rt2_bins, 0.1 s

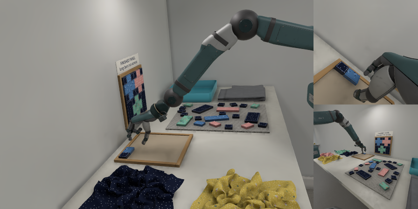R 785 -169 56, 27 0 -96, 91 -32 25, 27, tips 15 18 125, 15 76 126, 6 43 74. Base. Camera 685 837 518, 0 -95 -30, -99 3 -10

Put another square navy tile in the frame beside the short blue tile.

0 110 123 128 125 132 128 182 128 128 128 128 128 128 128 128 128 128 128 128
